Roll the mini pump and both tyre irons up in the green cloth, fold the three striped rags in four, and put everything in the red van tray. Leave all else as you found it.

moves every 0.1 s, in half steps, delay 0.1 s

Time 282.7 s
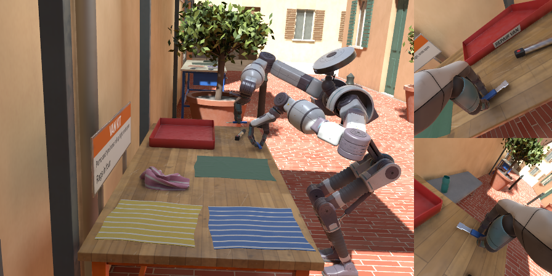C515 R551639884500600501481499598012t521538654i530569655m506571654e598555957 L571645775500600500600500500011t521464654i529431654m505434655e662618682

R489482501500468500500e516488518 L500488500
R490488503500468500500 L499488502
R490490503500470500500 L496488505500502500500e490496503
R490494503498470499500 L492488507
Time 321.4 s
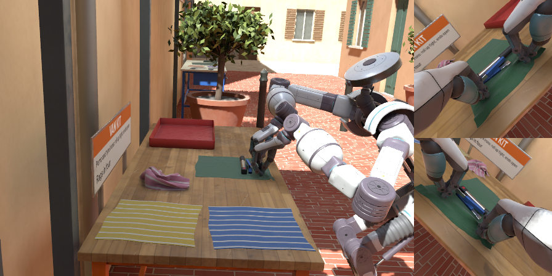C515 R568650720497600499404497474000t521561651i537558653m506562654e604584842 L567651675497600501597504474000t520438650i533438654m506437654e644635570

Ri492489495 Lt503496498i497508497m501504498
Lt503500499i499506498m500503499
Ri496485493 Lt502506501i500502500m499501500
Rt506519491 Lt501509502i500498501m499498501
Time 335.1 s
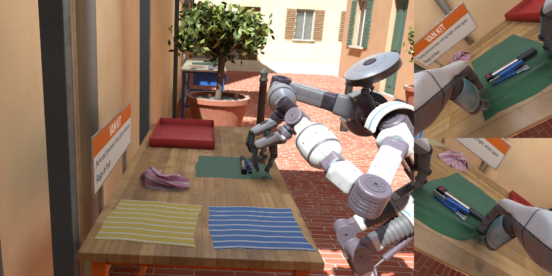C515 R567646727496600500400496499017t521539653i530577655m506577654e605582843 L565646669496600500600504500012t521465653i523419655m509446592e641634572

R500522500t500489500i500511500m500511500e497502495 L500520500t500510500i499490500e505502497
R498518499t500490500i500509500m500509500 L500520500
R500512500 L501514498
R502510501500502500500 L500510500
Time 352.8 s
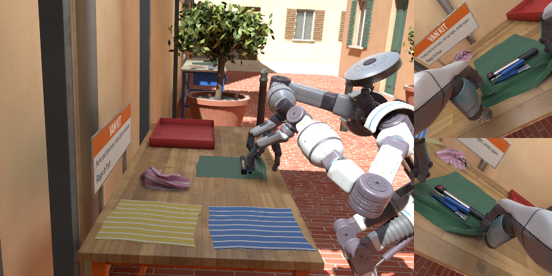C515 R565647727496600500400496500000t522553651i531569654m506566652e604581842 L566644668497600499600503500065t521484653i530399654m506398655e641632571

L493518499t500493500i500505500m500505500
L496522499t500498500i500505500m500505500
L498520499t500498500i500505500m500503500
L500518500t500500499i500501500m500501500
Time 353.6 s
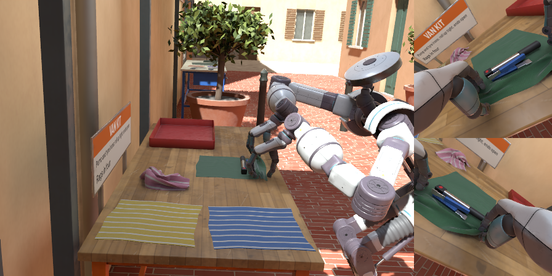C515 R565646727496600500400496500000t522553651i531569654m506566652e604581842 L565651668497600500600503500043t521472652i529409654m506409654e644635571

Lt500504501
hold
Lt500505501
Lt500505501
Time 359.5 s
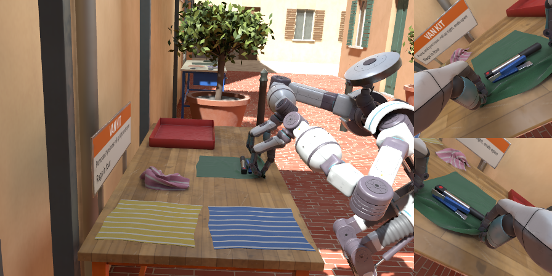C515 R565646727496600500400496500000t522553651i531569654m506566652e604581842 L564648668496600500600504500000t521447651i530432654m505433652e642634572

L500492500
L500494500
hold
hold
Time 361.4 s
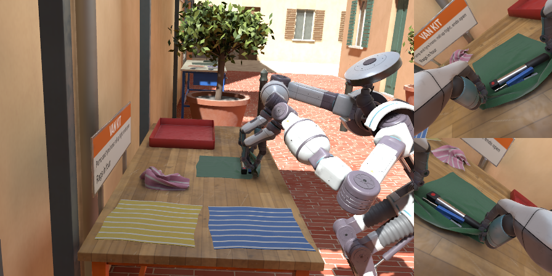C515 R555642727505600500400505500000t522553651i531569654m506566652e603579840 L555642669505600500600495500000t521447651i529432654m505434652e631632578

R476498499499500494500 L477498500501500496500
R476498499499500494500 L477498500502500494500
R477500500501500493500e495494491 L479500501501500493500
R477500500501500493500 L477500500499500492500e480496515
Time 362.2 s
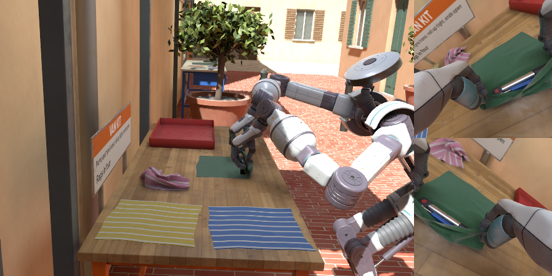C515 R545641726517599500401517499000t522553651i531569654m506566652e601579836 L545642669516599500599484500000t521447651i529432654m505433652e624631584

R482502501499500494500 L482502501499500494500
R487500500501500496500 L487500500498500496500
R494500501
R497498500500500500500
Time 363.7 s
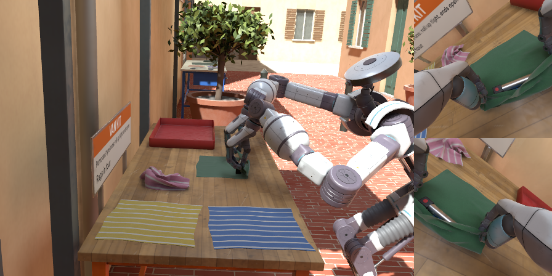C515 R541642726521598500402521499000t522553651i531569654m506566652e599579834 L542642669521598500598479500000t521447651i529432654m505433652e621631587

R483504499501500496500 L483504499499500494500
R478506498501500493500 L477506500501500493500
R477506500501500493500 L477506500501500493500
R477508500501500493500i498484494 L477506500499500494500
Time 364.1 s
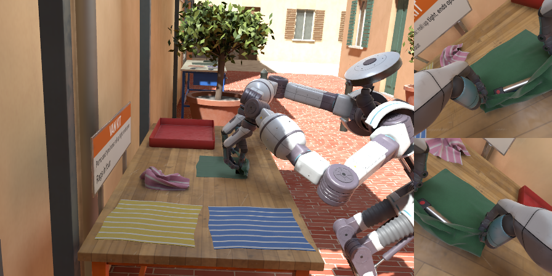C515 R537642726525597501403525499000t522553651i531569654m506566652e598580831 L538643669525597500597475500000t521447651i529432654m505433652e618631590

R477508500499500494500 L479508501499500494500
R479508501499500494500t503518493i499484494m500496499 L477508500501500493500
R480508500499500492500t503519492 L478510498499500492500
R478510498499502492500m500495498 L480510500499500492500
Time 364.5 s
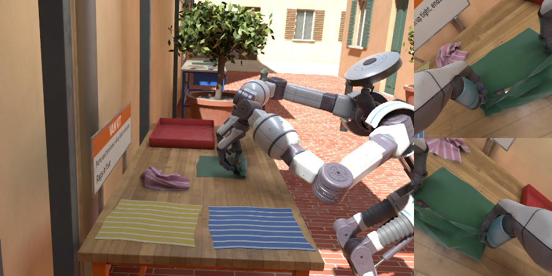C515 R533644726530595500405530499000t521552651i530569654m506565652e596582828 L533644669531595500595469500000t521447651i529432654m505433652e614631594

R478512498501500493500i499483493 L482514501501500493500
R482514501501500493500t503520492 L480514500499500494500
R484512500499500494500 L484512500499500494500
R490508500500500497500 L489508501
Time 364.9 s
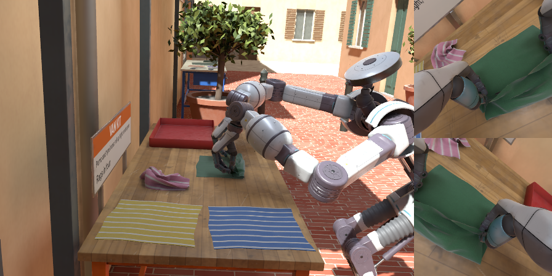C515 R529647726536593500407536500000t521552651i529569654m506565652e594584825 L529647669536593500593464500000t521447651i529432654m505433652e611631597

R496504499
L498500499500500500500
R500498500500500500500 L501498498
hold
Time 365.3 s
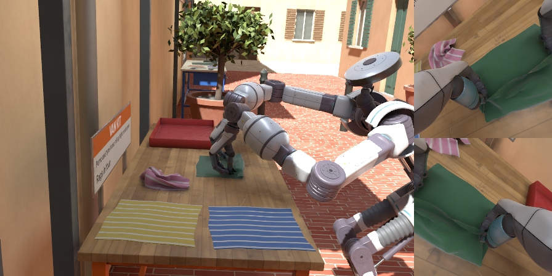C515 R528648726537593500407537499000t521552651i529569654m506565652e594585825 L528648669537593500593463500000t521447651i529432654m505433652e611631597

L500500500
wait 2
R497502500 L497500500
R494502501 L494502501
R492504501 L490504500
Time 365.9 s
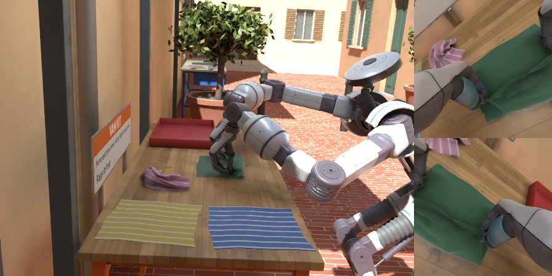C515 R528648726537593500407537499000t521552651i529569654m506565652e594585824 L528647669537593500593463500000t521447651i529432654m505433652e611631598

R490504500 L488504499
R488504499 L490504500
R488504499 L490504500
R492502501 L492502501
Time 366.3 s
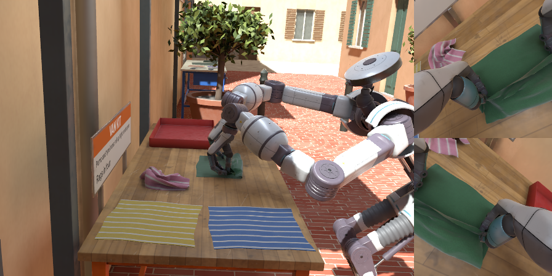C515 R525648726537593500407537499000t521552651i529569654m506565652e593585823 L526648669537593500593463500000t521447651i529432654m505433652e610631599

R494502501 L493502502
hold
L498500499
hold
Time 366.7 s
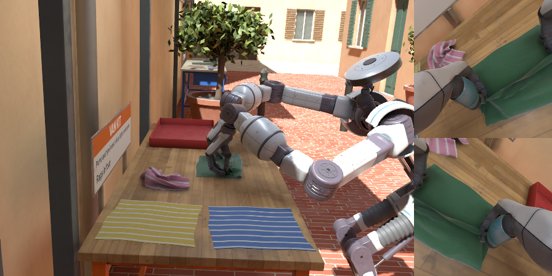C515 R524649726537593500407537499000t521552651i529569654m506565652e593586823 L524649669537593500593463500000t521447651i529432654m505433652e610631599

hold
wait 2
Rt503511495i500489495m501500499 Lt502489496i500510496m501500500
Rt501496500i501501499m500508501 Lt501504500i500499498m501493501
Rt500486502i501509500m500513502 Lt500515502i500490500m500488502
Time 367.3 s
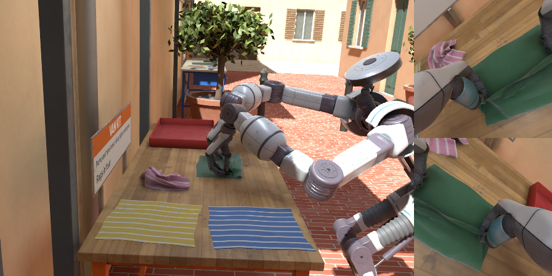C515 R524649726537593500407537499000t521552651i530569654m506568652e593586823 L524649669537593500593463500000t521447651i530431654m506431653e610631599

Rt500484503i500511501m500513503 Lt501518503i500489501m500489502
Rt500487502m500507501 Lt500513502
Rt500495500i500503500 Lt500505500
Rt500499500i500501500 Lt500501500
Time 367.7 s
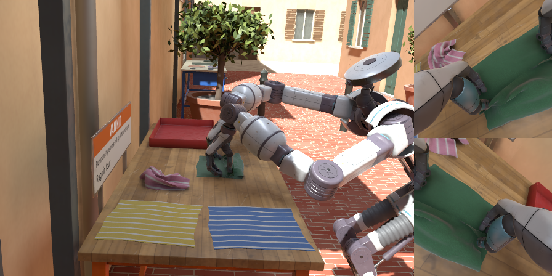C515 R524649726537593500407537499023t521536653i530579654m506580654e593586823 L524649669537593500593463500023t521464653i530420655m506421654e610631599

Li500501500
hold
Ri500501501
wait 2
R497492500500500503500t500499500i500503500m500501500 L498492499500500503500t500501500i500498500m500499500
R496482502499500507500i500504500 L497482498499500507500e503488490
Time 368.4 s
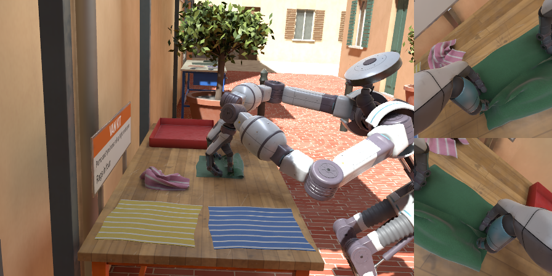C515 R524648726536593500407536499023t521536653i530580655m506580654e593585823 L524648669536593500593464500023t521464653i530421655m506420654e610631599

R499468502500500513500t500497500i500504500m500503500 L498468499500500513500t500503500i500496500m500497500
R500460503501500518500t500498500i500501500m500502500 L501462498501500518500t500501500i500499500m500499500
R505460504500498523500t500496500i500503500m500504500e517470526 L506462499500502523500t500504500i500496500m500496500
R511466509499496524500t500498500i500501500m500501500 L511464499501504524500t500501500i500499500m500499500
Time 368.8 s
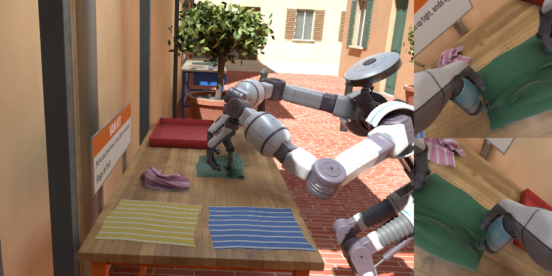C515 R524641727524597500403524499029t521533653i530583655m506583654e596581827 L524641668524597500597476500028t521466653i530418655m506418655e612628595

R519468512499494527500t501496500i500504500m500504500 L519466502502506527500t500504500i500496500m500496500
R525470517499494527500t501499500i500501500m500501500 L524470501502506527500t500501500i500499500m500499500
R532472520499492527500t500496500i500504500m500504500 L530474504502506527500t500504500i500496500m500496500
R537476521497492526500t500499500i500501500m500501500 L536476503502506527500t500501500i500499500m500499500
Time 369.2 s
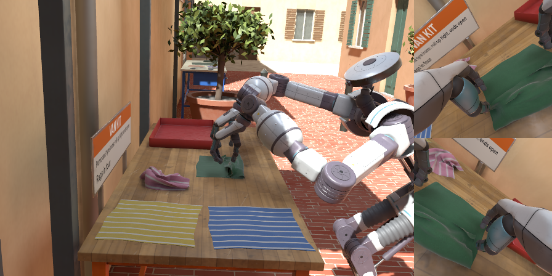C515 R528634730503600500400503494035t521530653i530586655m506586654e602577837 L528634669503600500600497495035t521469653i530414655m506414655e619629588

R534484519498494519500t500495500i500504500m500504500 L535482504501506521500t500504500i500496500m500496500
R524488514499496514500t500493500i500506500m500507500 L525488504502504514500t500507500i500494500m500494500
R512496507t500490500i500509500m500510500 L512496501501502506500t500510500i500491500m500491500
Rt500492500i500508500m500508500 Lt500509500i500491500m500491500
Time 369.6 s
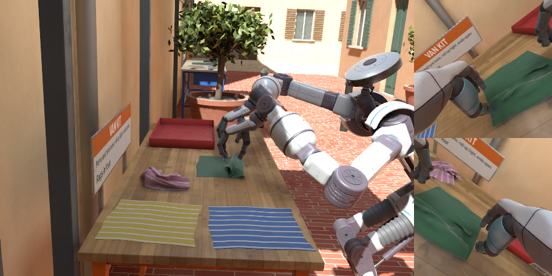C515 R533631733491600499401491491050t521523653i530593655m506594654e607578845 L533631669491600501599509492049t521477653i530407655m506407655e625630583

hold
L500502500500500500500
hold
Lt501501500
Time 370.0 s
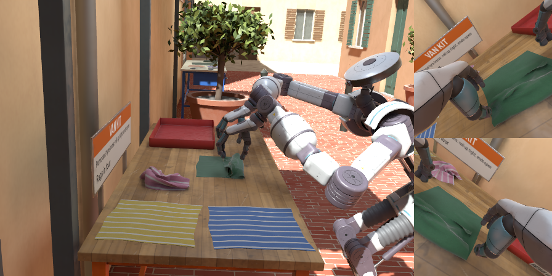C515 R533631733491600499401491491059t521518653i530598655m506598654e607578844 L533631669491600501599509492060t521482653i530402655m506402655e625630583

Lt519493501i501488500m500495501
Lt552466492i503461493m500476503
Lt564438472i505440480m500447496
Lt544420452i506444471m500427478
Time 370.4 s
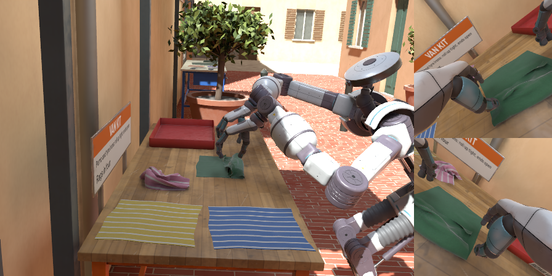C515 R533631733491600499401491491059t521518653i530598655m506598654e607578844 L533631669491600501599509492063t574450645i533361648m506373657e625630583

Lt499421444i504467478m501446476
Lt480450464i502486488m501473482
Lt487480485i501491491m500488489
L500500500t492495498m500492492
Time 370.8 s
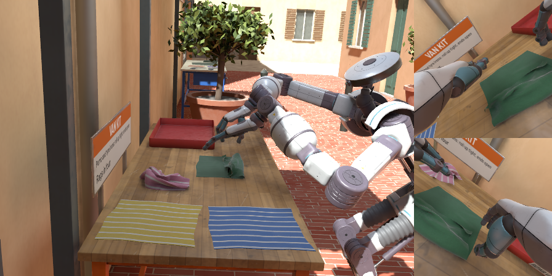C515 R533631733491600499401491491059t521518653i530598655m506598654e607578844 L533631669491600501599509492032t577374592i537326624m506317632e625630583

Ri500501500 Lt495499501m500494494
Rt519506501i501513500m500506501 Lt495498501
Rt552534492i503539493m500525503 Lt498499500i501499498
Rt565562473i505557481m500553497 Lt499499499
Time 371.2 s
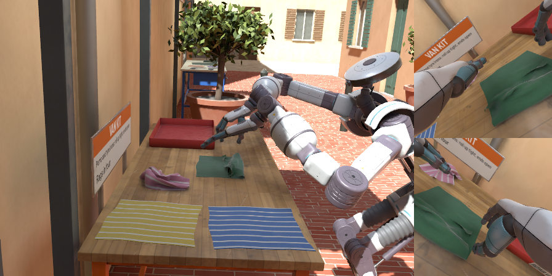C515 R533631733491600499401491491064t546528654i531616654m506608656e607578844 L533631669491600501599509492036t575373592i537322619m506311626e625630583

Rt544580452i506561466m501573478 Lt501500499i500501500
Rt494580445i504534478m501554476 Lt500500499i500501501
Rt481551463i502513489 Lt498499500
Rt485521484i501506493m500512488
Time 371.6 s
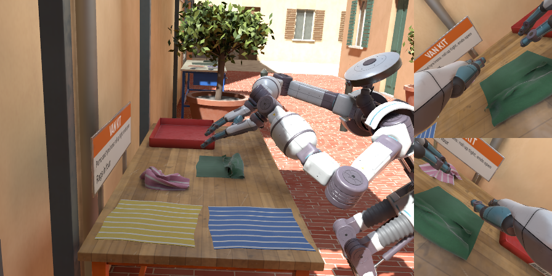C515 R533631733491600499401491491033t579623594i537672625m506680635e607578844 L533631669491600501599509492035t574373591i538323619m506311626e625630583

Rt493505498i501505494m500509491
Le501488496
Le504472488
Rt500500499 L500498500e508458481
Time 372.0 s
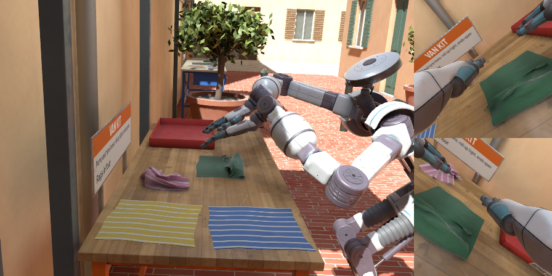C515 R533631733492600499401491491035t573628592i538677619m506689626e607578844 L533631669491600501599509492035t573372592i538323620m506311626e625628581

Rt500500499 Le509452479
Rt499500500 Le509448479
Le509452482
Le510454485
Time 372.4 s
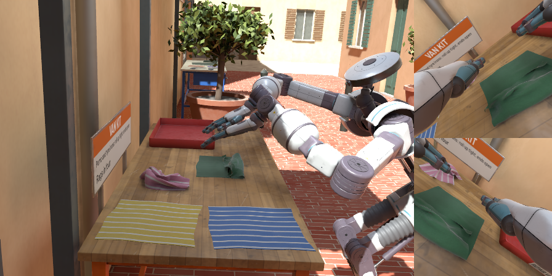C515 R533631733492600499401491491035t572628592i538677619m506689626e607578844 L533631669492600500599508492035t573372592i538323620m506311626e627617577

Le508454486
Le510454487
Le509454489
Le507454491
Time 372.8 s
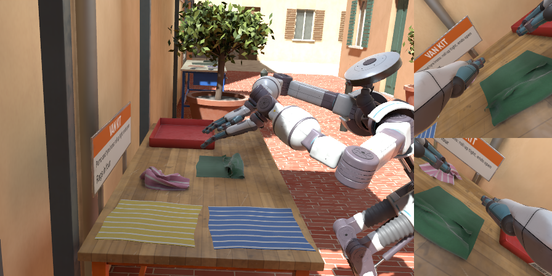C515 R533631733491600499401491491035t572628592i538677619m506689626e607577844 L533631670491600501599509492035t573372592i538323620m506311626e629607575

L500500500e505464494
Le502480497
hold
hold
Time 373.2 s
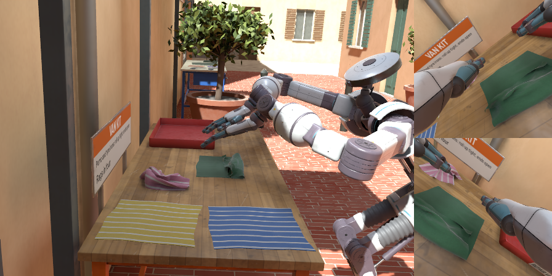C515 R533631733491600499401491491035t572628592i538677619m506689626e607578844 L533631669492600501599508492035t573372592i538323620m506311626e629602574

hold
R516504492499498504500 L515504504502502504500
R534510483498496509500 L534510509501504508500
R553516475497494513500e504504508 L553518511503508512500
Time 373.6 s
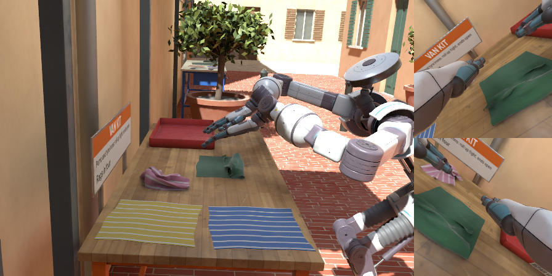C515 R536632732488599498401488489035t572628592i538677619m506689626e607579845 L536632671488599501599512490035t573372592i538323620m506311626e632603572

R562522470496492515500 L563526514505510517500
R563530468495490516500 L564532515505510517500
R558538472495490516500 L557538515505510517500
R549542480495490516500 L549542513505510517500e551516474
